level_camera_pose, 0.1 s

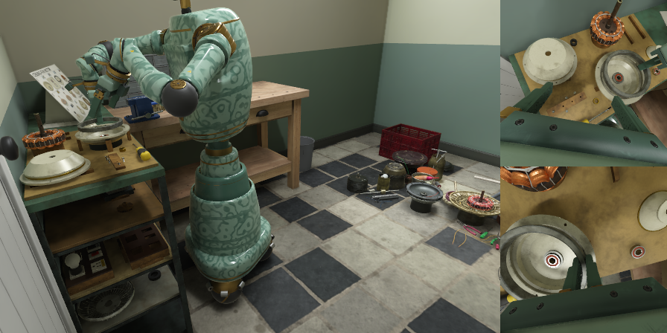R -622 318 1206, -5 100 -3, -45 0 89, 11. L -492 226 992, -57 82 7, 11 -1 99, 110. Base. Camera 1237, -2 42 91, 100 5 0
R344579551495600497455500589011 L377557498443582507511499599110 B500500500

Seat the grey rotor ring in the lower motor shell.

R345580551495600496454501589000 L377556498
